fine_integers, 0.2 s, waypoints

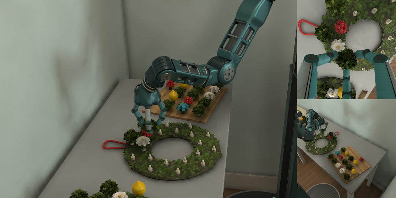R 497 261 984, -1 0 -100, -90 44 0, 50, tips 0 -32 152, 29 17 152, -29 17 152. Base. Camera 331 1445 1695, 12 -88 -45, -99 -10 -7
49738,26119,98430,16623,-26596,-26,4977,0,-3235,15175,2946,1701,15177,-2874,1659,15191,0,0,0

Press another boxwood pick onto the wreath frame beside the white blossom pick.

49812,31154,98430,16978,-26454,42,3549,0,-755,14065,-174,-153,13445,262,-203,13443,-12,0,0
